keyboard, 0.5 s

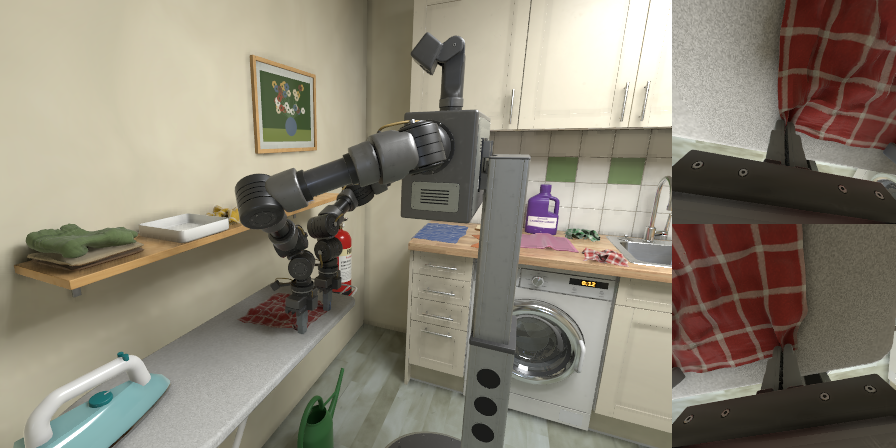R -35 558 1126, -3 100 1, 44 1 90, 2. L -107 558 979, -3 100 2, 45 -1 89, 2. Base. Camera 1451, 0 23 97, 100 1 0

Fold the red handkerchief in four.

R> a6 r55 w3 k1 j2 x2 L> a6 r55 w2 i3 x2
